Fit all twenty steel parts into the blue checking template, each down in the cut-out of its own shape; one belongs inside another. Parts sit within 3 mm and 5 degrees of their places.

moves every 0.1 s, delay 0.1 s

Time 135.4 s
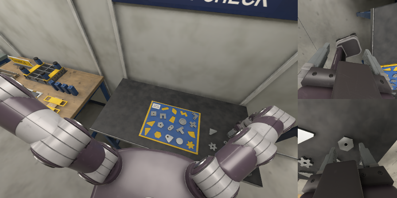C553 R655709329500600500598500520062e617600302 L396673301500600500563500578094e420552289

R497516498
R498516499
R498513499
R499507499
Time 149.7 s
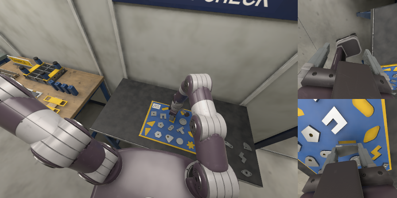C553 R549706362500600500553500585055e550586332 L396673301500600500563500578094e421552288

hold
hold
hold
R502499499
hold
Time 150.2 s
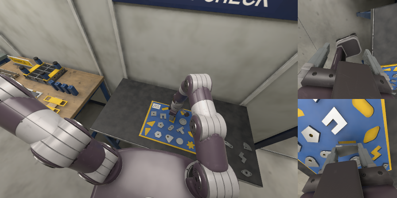C553 R549706362500600500553500585055e550586332 L396673301500600500563500578094e421552288

hold
hold
R503505497
R505511496
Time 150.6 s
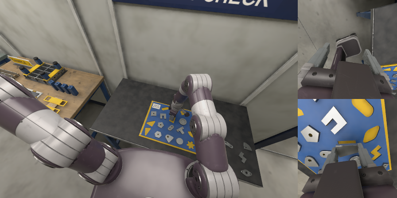C553 R549706362500600500553500585055e550586332 L396673301500600500563500578094e421552288

R504514496
R502513497
R501509498
R501505499
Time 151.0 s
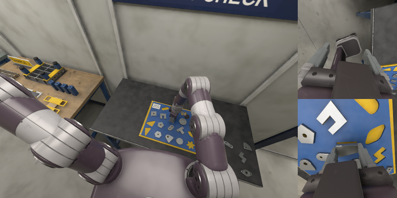C553 R550713360500600500553500585055e551590333 L396673301500600500563500578094e421552288

R501503499
R501503499
R501502499
R500501499
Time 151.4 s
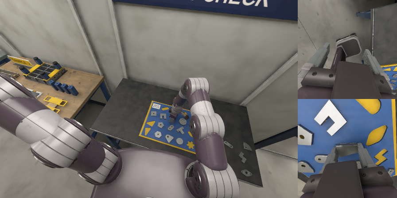C553 R550714361500600500553500585055e551592334 L396673301500600500563500578094e421552288

hold
hold
hold
R501500499500500500510
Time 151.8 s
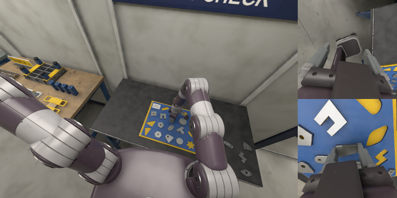C553 R550715361500600500553500585055e551593334 L396673301500600500563500578094e421552288

hold
hold
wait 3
R501495499
R501490499
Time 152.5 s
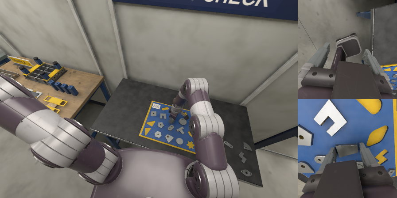C553 R550715361500600500553500585065e551593334 L396673301500600500563500578094e421552288

R503486498
R507483495
R522483488500501500500
R539485479500503500475
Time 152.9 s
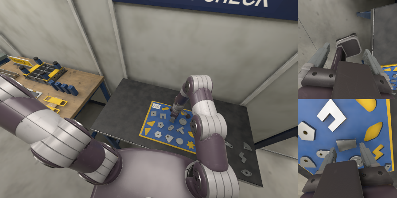C553 R552709359500600500553500585065e552588333 L396673301500600500563500578094e421552288

R554490471500504500500
R562494467500504500500
R566497465499504500500
R566498464499504499500
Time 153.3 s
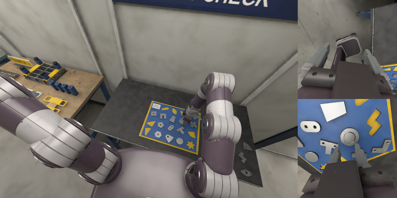C553 R575705348499600501557500582040e568581329 L396673301500600500563500578094e421552288

R566500464499504499500
R566501464500504499500
R567501464500504499500
R567502464500504499500
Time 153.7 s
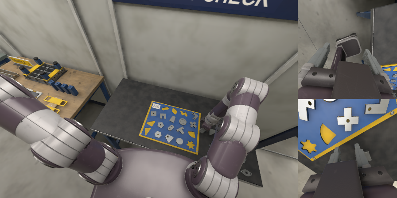C553 R602705334499600501562500578040e590581320 L396673301500600500563500578094e421552288

R566504463499504499500
R565505464499504499500
R562505466499504499500
R555505470500504499500
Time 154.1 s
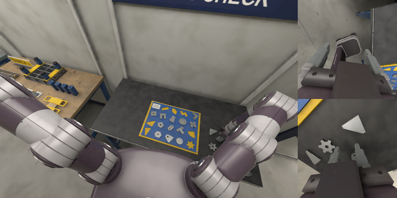C553 R629707320499600500567500575040e609584306 L396673301500600500563500578094e420552289

R538503478
R521501487
R508500494
hold
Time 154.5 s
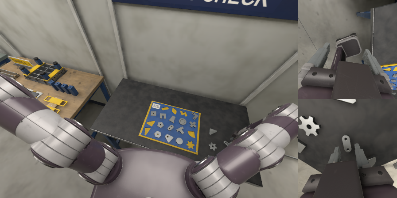C553 R643708313499600501569500573040e618588297 L396673302500600500563500578094e420552289

hold
R500500500
hold
R500500499
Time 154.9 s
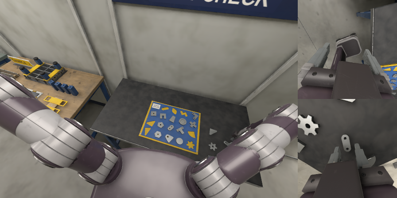C553 R644708313500600500569500573040e618588297 L396673301500600500563500578094e420552289

R498505499
R497512499
R498516499500501500500
R499517499
